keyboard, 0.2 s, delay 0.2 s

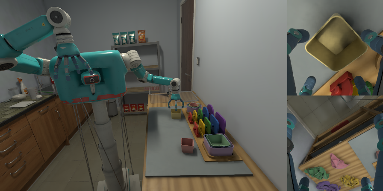R -308 99 607, 0 100 0, 99 0 15, 126, tips 0 -73 123, 72 0 123, 0 72 123, -72 0 123. L 231 534 1117, 1 100 -2, 17 2 99, 94, tips 0 54 123, 54 0 123, 0 -54 123, -53 0 123. Base. Camera 1485, -3 34 94, 100 9 0

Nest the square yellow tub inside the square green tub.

L> d1 f14 w1 x2 thumb 0 -2 0 index -2 0 0 middle 0 2 0 ring 3 0 0
